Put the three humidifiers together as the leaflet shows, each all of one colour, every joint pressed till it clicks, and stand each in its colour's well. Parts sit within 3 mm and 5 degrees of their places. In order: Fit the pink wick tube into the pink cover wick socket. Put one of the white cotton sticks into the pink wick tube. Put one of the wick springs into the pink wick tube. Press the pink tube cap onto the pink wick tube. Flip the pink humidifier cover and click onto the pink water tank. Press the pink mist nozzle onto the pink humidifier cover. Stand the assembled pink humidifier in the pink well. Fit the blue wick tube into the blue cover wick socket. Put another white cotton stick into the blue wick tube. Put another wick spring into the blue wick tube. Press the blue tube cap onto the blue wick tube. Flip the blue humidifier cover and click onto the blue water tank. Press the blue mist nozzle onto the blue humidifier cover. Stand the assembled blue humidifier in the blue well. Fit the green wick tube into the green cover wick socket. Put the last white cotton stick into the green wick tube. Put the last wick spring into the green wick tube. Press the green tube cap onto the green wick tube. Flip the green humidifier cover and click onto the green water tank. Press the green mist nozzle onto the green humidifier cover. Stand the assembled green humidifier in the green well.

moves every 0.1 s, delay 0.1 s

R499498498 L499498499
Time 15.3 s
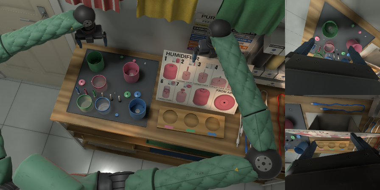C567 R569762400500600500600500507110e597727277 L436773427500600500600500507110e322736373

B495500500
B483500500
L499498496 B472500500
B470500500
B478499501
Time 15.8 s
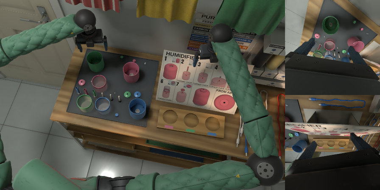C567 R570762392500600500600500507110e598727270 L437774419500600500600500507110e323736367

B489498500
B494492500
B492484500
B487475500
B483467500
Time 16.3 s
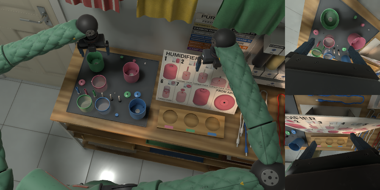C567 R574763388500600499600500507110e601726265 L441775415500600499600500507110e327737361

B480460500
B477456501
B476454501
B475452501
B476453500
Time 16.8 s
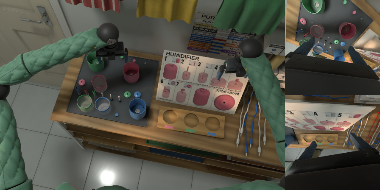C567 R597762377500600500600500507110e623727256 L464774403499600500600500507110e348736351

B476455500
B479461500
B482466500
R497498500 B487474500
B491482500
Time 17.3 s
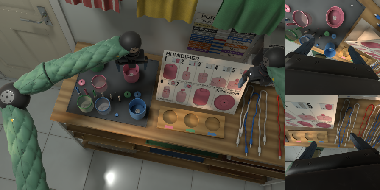C567 R618762368500600500600500508110e644726246 L485773394499600500600500507110e369736341

hold
hold
hold
hold
hold
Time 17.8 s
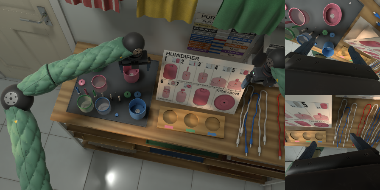C567 R620761367500600500600500508110e649726245 L487774393500600500600500508110e374736339

hold
hold
hold
hold
R499498498
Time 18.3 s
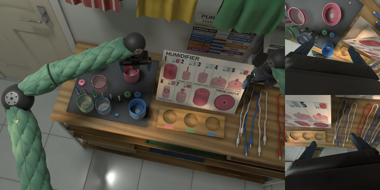C567 R621762367500600500600500508110e649727244 L488773393500600500600500508110e374736339

R500499498 L500498498
R501499497
R502499496500501500500
R502499495
R502500495500501500500
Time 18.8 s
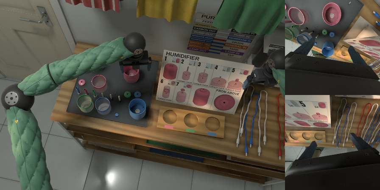C567 R622762366500600500600500507110e650727244 L488773393500600500600500508110e374736339

R502500494500501501500e500501501 L499499499
R503501493500502501500e500501500
R504501492e501502499
R504501491500502501500e502504499
R504502491500502501500e503505499
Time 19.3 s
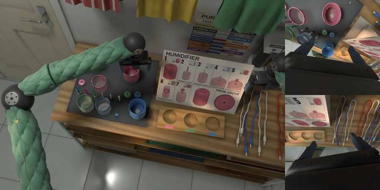C567 R623763364499600500600501505110e651729241 L488774393500600500600500508110e374736339

R505502491500502501500e503506498
R505503490500502501500e503506498
R505503490500503501500e503506497
R505504490500503501500e503507497
R505505489500502501500e503508497
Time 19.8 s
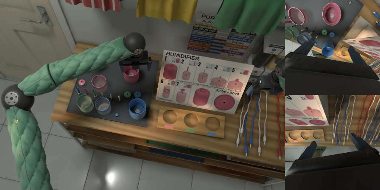C567 R627766359496600500600504500110e653733237 L488773393500600500600500508110e374736339

R504506488500502502500e504510497
R504506489500503502500
R503507489499503502500
R503508489499502502500
R502508490500502502500
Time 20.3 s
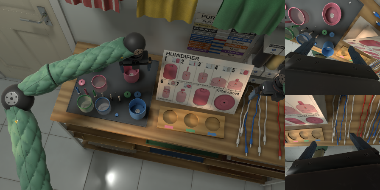C567 R629770354493600500600507495110e656740232 L488773393500600500600500508110e374736339

R501509490500503502500
R500509490500503502500e505516499
R499510490499502502500e505517501
R498510491499502502500e505518503
R496511492499502502500e506521503
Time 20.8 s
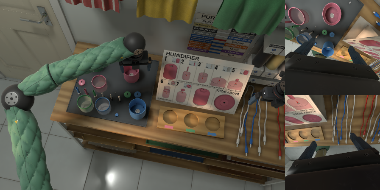C567 R630776350489599500599511491110e658747228 L488773393500600500600500508110e374736339

R495511493500501502500e506523504
R494511493500501502500e506525504
R494510494499501502500e505524507
R492510495499501503500e505525509
R490511496e505526510
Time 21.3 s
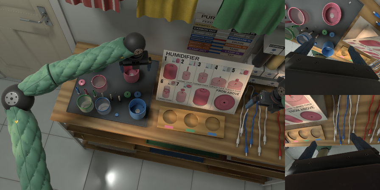C567 R628782347485599499598515488110e660755226 L488773393500600500600500508110e374736339

R489510497500500502500e505527510
R487509498499500502500e504525514
R486509498499500502500e504527513
R485508499499499502500e503524515
R484507500e502522517
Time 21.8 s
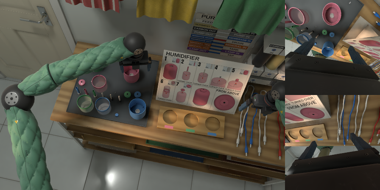C567 R622788346481598498597519488110e662766228 L488774393500600500600500508110e374736339

R483507500500499501500e502523516
R481507500500499501500e501522518
R482504501500499501500e501519517
R480504502499498501500e500516520
R480502502e500515520
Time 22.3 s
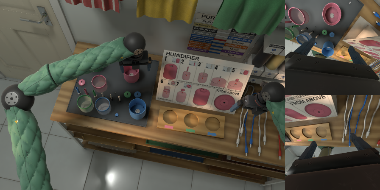C567 R613792347479598497597521490110e663775234 L488773393500600500600500508110e374736339

R480502502500498500500e500514521
R480501502
R479500502500498500500
R478500502500498499500
R479498502500497499500
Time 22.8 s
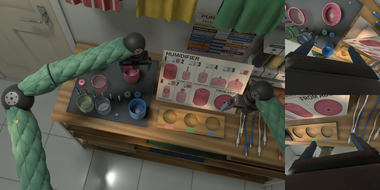C567 R602794349479598496598521493110e663780241 L488773393500600500600500508110e374736339

R478498502500497499500
R479497501500498499500e497504520 Le507503503
R479496501501498498500e497502519
R478494501501498498500e495501520
R476495501501497498500e495501522
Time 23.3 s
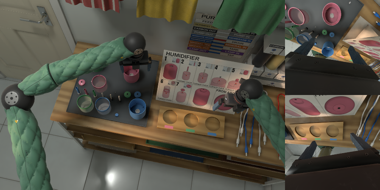C567 R593793350482598496598518497110e662782249 L488773393500600500600500508110e374736339

R479495501500498498500e495500519
R482495500500498497500e496498517 Le506503502
R483494499501498497500e496497516
R483493499501498497500e496497516
R483493499501498498500e495496517
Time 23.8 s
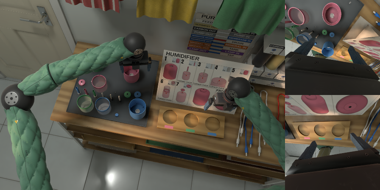C567 R583792351486599496599514501110e660782257 L488774393500600500600500508110e374736339

R484494499501498498500e495495515
R485493499501499497500e496494514
R486493499501499497500e496495514
R487494498501499497500e496496513
R489495498501499497500e496496512
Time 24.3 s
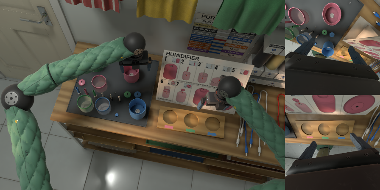C567 R576789351491600497599509504110e658778264 L488773393500600500600500508110e374735339

R489494498501499498500e496492510
R490494498501499498500
R491493498501499498500
R491495498500499498500
R492495498500499498500e497494508
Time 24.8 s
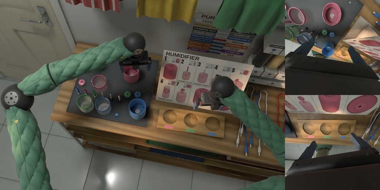C567 R571787351495600499600505506110e657775268 L488773393500600500600500508110e374735339

R493495498501499498500e497494507
R494495498501500498500e498496506
R494496498501500498500e497496507
R495496498e498497505
R496496498e498497504
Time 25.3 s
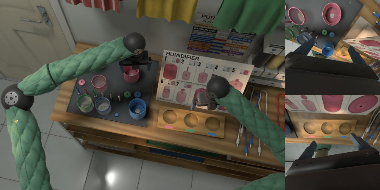C567 R568786350499600500600501507110e656773271 L488774393500600500600500508110e374735339

R497497498500500499500
R497497498
hold
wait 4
R499497498
hold
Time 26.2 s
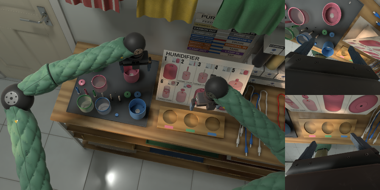C567 R567785350500600500600500507110e655771272 L488774393500600500600500508110e374735339

R499497498
hold
hold
L487504497500498500460
L474509496500496500460
L460515495500494500460
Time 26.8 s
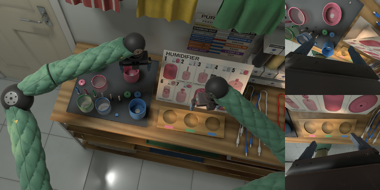C567 R567785350500600500600500507110e655771272 L487774393499600500600501509110e373736339

L453517494500492500460
L451519494500492499460
L451519494500492500460
L450520494500492500500e461514486
L451520493500492500500e463513485
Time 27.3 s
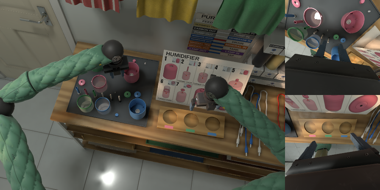C567 R567784350500600500600500507110e655771271 L464784390500600501598500521030e351742333

L450520493500492500500e462515483
L450521494499492500500e464517483
L451520494499492500500e466517482
L452520494500492500500e467517481
L454522494500492500500e469517481
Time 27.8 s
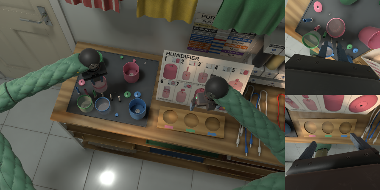C567 R567784350500600500600500507110e656771271 L438795388500600500594500535030e330749322

L459522495500493500500e473517483
L473518496500495500500e485513491
L487513498
L497506499
L500503499
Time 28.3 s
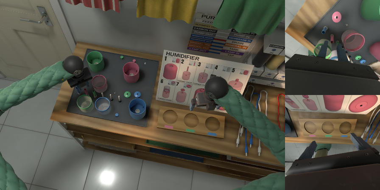C567 R567784350500600500600500507110e656772271 L422806386500600500589499545030e317755314

hold
hold
hold
hold
hold
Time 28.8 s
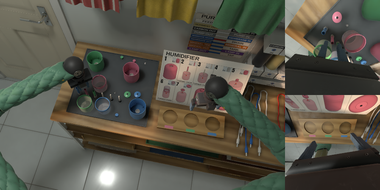C567 R567784350500600500600500507110e656772271 L422807386500600500589500545030e317755314

hold
L499498498
L499497498
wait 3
L500512498
L500525498
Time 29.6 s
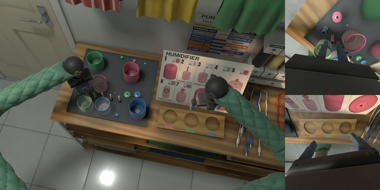C567 R567784350500600500600500507110e656772271 L422806386500600500590500545030e317755314

L500527498
L499517500500500500500
L499509499
R499498498 L500503499
L500500499
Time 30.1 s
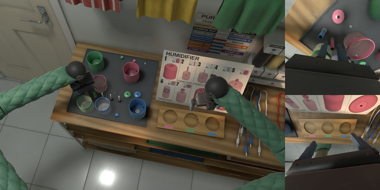C567 R567785350500600500600500507110e656772271 L422817386500600500590500544030e317760315

L499499499
hold
hold
L499499499500500500470
hold
hold
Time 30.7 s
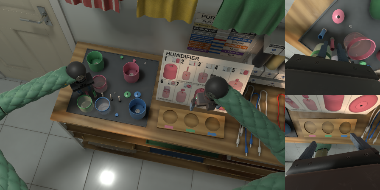C567 R567784350500600500600500507110e656772271 L422817386500600500590500545030e317761315

hold
hold
hold
L500497499
L500490499e505494503
L499481499
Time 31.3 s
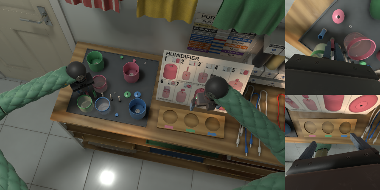C567 R567784350500600500600500507110e656772271 L422817386500600500590500545011e317761315

L499464499
L502453500
L517453506
L533466514e535482524
L545477520e545485531
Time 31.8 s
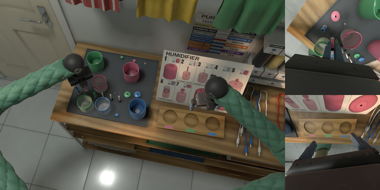C567 R567784349500600500600500507110e656772271 L425800387500600500590500545011e320752316

L548483522e548490532
L551487522e551493532
L550488522
L551489522
L552490522
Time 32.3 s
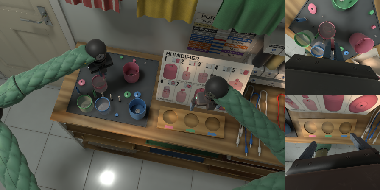C567 R567785350500600500600500507110e655771271 L447792397500600499589501545011e343745330

L552492523
L551492522e559498522
L540495518e549498516
L531497513
L517501508
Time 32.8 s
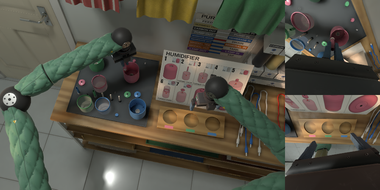C567 R567785350500600500600500507110e655771271 L474788409500600499590501545011e370743341

L508504503
L501504501
L500503499
hold
L499500499
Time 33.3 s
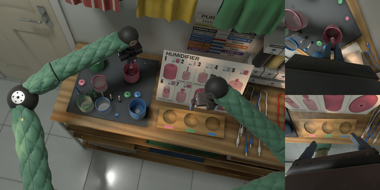C567 R567784350500600500600500507110e655771271 L481789412500600500590500545011e375744342

L499499499
hold
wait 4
L498498498
hold
hold
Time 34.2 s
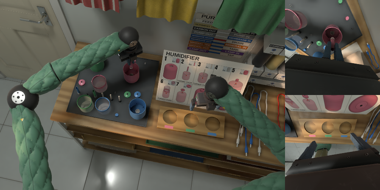C567 R567784350500600500600500507110e655771271 L481790412500600500590500545011e375744342

hold
L499512499
L498526499
L498540499
L499541499
